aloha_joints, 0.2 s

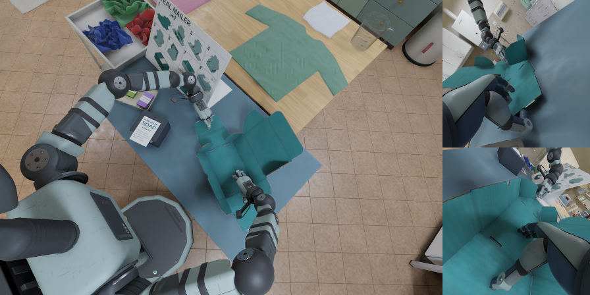R joints 114 20 13 89 -19 -26 -77, 507 -130 868, -7 3 -100, 27 96 1, 81, tips 12 -18 99, 18 93 101, 1 98 98, -11 99 97. L joints 93 31 38 54 -15 -62 -101, 565 187 869, 0 -25 -97, 5 97 -25, 29, tips 14 -11 90, 13 -68 91, 5 -36 62, -9 -33 56. Torso joints 745. Base. Camera 310 -179 1814, 25 23 -94, 79 -61 6
[1.617, 0.547, 0.662, 0.949, -0.262, -1.087, -1.769, 0.36, 0.014, -0.011, 0.090, 0.013, -0.068, 0.091, 0.005, -0.036, 0.062, -0.009, -0.033, 0.056, 1.998, 0.347, 0.234, 1.559, -0.337, -0.451, -1.342, 1.00, 0.012, -0.018, 0.099, 0.018, 0.093, 0.101, 0.001, 0.098, 0.098, -0.011, 0.099, 0.097, 0.745, 0.000, 0.000, 0.000]

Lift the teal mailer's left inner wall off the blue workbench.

[1.611, 0.541, 0.669, 0.955, -0.263, -1.079, -1.762, 0.36, 0.013, -0.010, 0.090, 0.013, -0.067, 0.092, 0.005, -0.036, 0.063, -0.009, -0.034, 0.056, 1.956, 0.333, 0.233, 1.530, -0.326, -0.468, -1.339, 1.00, 0.012, -0.012, 0.101, 0.018, 0.094, 0.101, 0.003, 0.095, 0.101, -0.010, 0.099, 0.097, 0.744, 0.000, 0.000, -0.001]
